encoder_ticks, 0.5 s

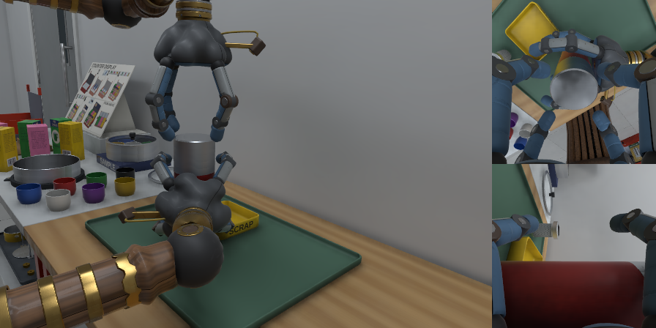R joints 70 18 -82 93 105 -65 -40, 635 0 118, 20 98 0, 69 -14 71, 133, tips 0 -76 179, 76 0 179, 0 76 179, -76 0 179. L joints 19 83 -85 101 83 -96 -159, 623 -57 251, 0 0 -100, 50 -87 0, 92, tips 0 56 179, 56 0 179, 0 -56 179, -56 0 179. Torso joints 419. Camera 490 -713 370, 33 91 -27, 94 -33 4
2845,2251,1110,3107,3248,1313,1594,133,0,-76,179,76,0,179,0,76,179,-76,0,179,2259,2989,1085,3193,2997,951,243,92,0,56,179,56,0,179,0,-56,179,-56,0,179,419

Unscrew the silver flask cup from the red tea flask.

2846,2248,1111,3100,3248,1309,1587,99,0,-61,179,54,0,179,0,54,179,-54,0,179,2260,2975,1064,3192,2976,967,203,90,0,55,179,55,0,178,0,-54,179,-54,0,179,419
